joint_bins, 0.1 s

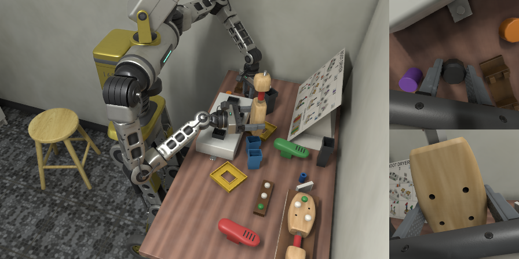R joints 3 12 -49 117 -52 -38 57, 447 19 205, 94 34 0, 34 -94 1, 83. L joints 86 71 -123 102 79 -54 83, 363 382 20, 0 0 -100, -74 67 0, 35. Torso joints 466. Base. Camera 479 -916 1037, -20 68 -70, 96 28 -1

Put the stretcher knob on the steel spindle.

128 128 128 128 128 128 128 169 134 133 131 134 129 119 127 0 128 128 128 128
